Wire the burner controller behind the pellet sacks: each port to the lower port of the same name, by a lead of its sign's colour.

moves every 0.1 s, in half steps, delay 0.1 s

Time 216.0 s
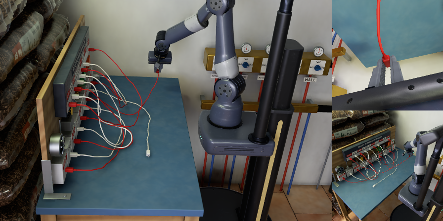C528 R504691716491587549402500482013e564586655

R457448469500464500500
R453450465500464500500
R451452463500464500500
R447452463500462500500
R445456463500462500500
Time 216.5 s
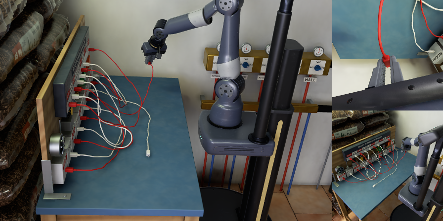C528 R491676706475587543414500449013e572584649

R445458465500464500500
R443458465500464500500
R443462465498464500500
R439466463498462502500
R437470465500464502500
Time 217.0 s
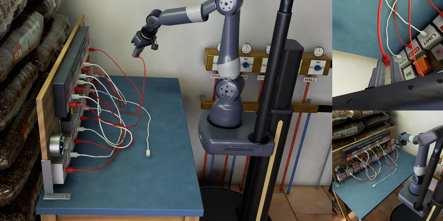C528 R475665696461587531437499423013e572584648

R437476463500464500500
R435482462500464500500
R431488458500462500500
R429494456500462502500
R429498458500464502500
